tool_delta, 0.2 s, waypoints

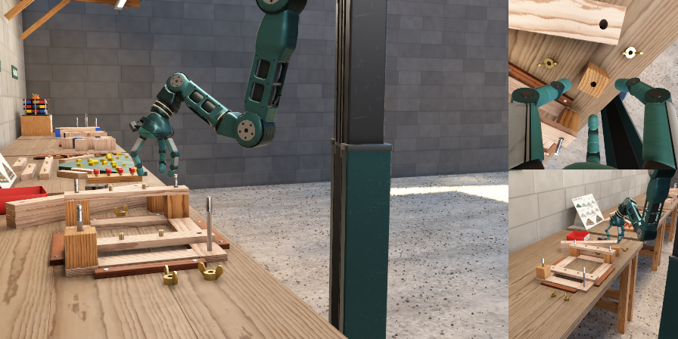R -271 191 1488, 0 100 0, 89 0 45, 77, tips 0 -47 152, 40 23 152, -41 24 152. Base. Camera 306, 0 13 99, 100 0 0

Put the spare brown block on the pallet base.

R500501505500500500501t500500500i501501500m499500500 B500500500
